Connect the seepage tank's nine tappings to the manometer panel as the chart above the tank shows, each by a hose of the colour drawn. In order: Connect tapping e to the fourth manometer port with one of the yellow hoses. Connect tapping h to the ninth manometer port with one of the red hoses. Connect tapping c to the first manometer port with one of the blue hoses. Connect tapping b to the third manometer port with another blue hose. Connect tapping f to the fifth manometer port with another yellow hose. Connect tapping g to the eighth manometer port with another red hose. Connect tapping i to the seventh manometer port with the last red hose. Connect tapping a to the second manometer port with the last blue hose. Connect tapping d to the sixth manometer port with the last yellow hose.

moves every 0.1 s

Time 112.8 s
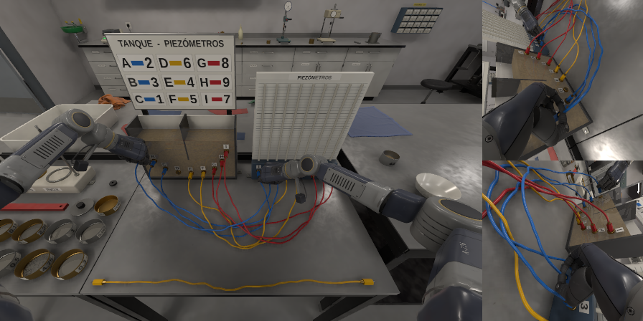C542 R527645378502588547401496512000t519538606i520549607m507545563r490543556l478542551e600583295 L405617378477588540403479490000t517462607i520447608m507457569r490459562l479461556e386567282 E500541

R499500504503508495500 L501498504493493501500
R498500503 L501498504496496501500
R499499504501501500500 L501499504
R501499504 L501499504
R501499505 L501499505
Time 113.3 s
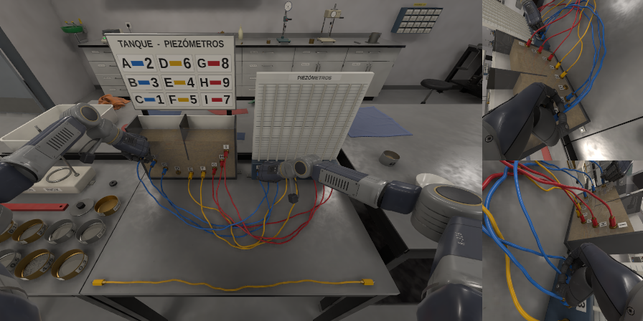C542 R527645381509587549402499519000t519538606i520549607m507545563r490543556l478542551e599578298 L405617381474591533404478485000t517462607i520447608m507457569r490459562l479461556e389566287 E500541

R502499509 L501500507
R503500513 L502501509
R504501516 L503502512
R505501519 L503502514500500500500i499505497m500500501
R504501516 L502502512t501494497i500506497
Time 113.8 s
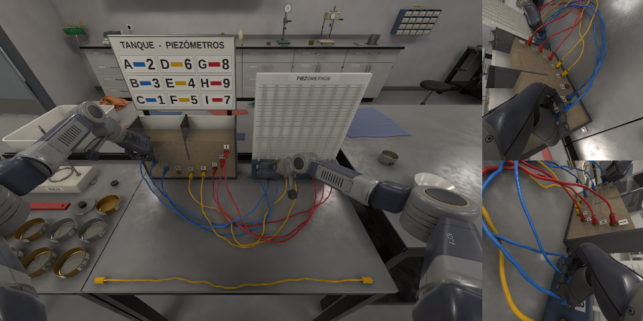C542 R527646386508587548402499518000t519538606i520549606m507545563r490543556l478542551e595582302 L406618385474591532404478485000t518462606i520447608m507457569r490459562l479461556e393567294 E500541

Lt500493497
Li502508496
Ri505479483 Lt499491496i501508495m500500499
Li500509495r500500499
Lt499490495i500509494
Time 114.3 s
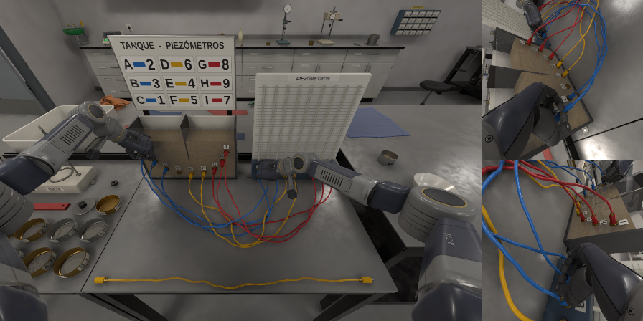C542 R527646386508587548402499518000t519538605i520548606m507545563r490543556l478542551e595582302 L406618386474591533404478485000t519463606i519446609m507457569r490459562l479461555e394567294 E500541

L499501505
L498500503t500489494i502511493
L499501506
L500503511t500488494i502512493m500500499r500500499l500499500
L501504514
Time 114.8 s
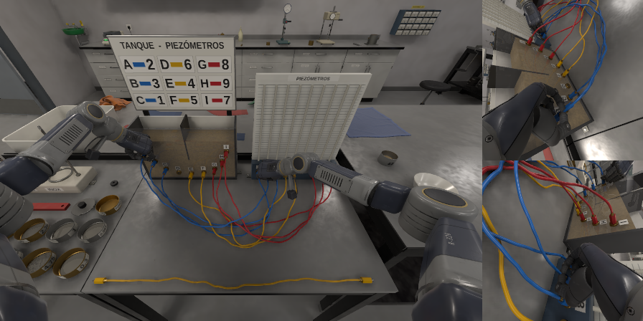C542 R527646386508587548402499518000t519537605i520548606m507545563r490543556l478542551e595582302 L406618386474591534404478486000t519462606i521447608m507457569r490459561l480461555e394567295 E500541

L500505516t500487493i501512492l499499500
L500505515
Lt501486492i503514490m500499499r499500499
hold
Lt500484492l499500500
R505500514 L500504513
